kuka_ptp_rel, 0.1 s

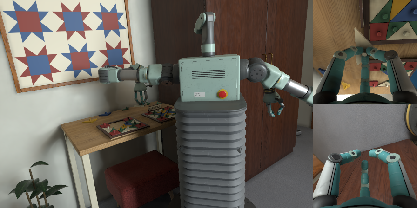R joints 14 60 -19 141 162 161 76, 319 -384 6, 14 -25 -96, 16 96 -23, 22, tips 0 -19 146, 16 9 146, -16 9 146. L joints 51 94 -51 121 -122 108 -111, 313 479 93, 0 0 -100, -26 -97 0, 8, tips 0 12 145, 11 -6 146, -10 -6 145. Torso joints 255. Base. Camera -1067 -23 462, 93 27 -26, 25 -96 -9

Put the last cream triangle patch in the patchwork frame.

R: PTP_REL {A1 0.05, A2 -0.01, A3 -0.05, A4 -0.03, A5 -0.01, A6 0.01, A7 -0.01}
R: GRIP(22.0)
L: PTP_REL {A1 0.32, A2 4.80, A3 -3.66, A4 0.30, A5 3.10, A6 -4.85, A7 -1.69}
L: GRIP(0.0)
